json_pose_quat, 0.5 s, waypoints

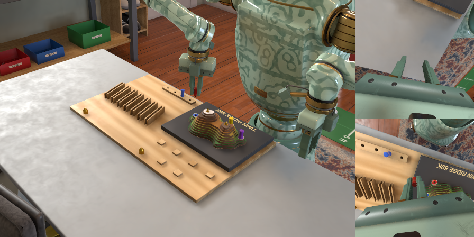R 383 -91 92, 0 0 -100, -59 81 0, 12. L 397 355 144, 0 0 -100, -98 -18 0, 44. Base. Camera 1154 757 755, -53 -64 -56, -78 62 3
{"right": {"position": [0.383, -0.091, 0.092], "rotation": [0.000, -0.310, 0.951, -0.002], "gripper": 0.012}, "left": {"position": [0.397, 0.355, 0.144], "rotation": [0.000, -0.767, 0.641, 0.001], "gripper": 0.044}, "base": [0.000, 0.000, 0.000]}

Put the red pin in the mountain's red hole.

{"right": {"position": [0.389, -0.014, 0.084], "rotation": [0.002, -0.310, 0.951, 0.002], "gripper": 0.000}, "left": {"rotation": [0.000, -0.767, 0.641, 0.000]}}
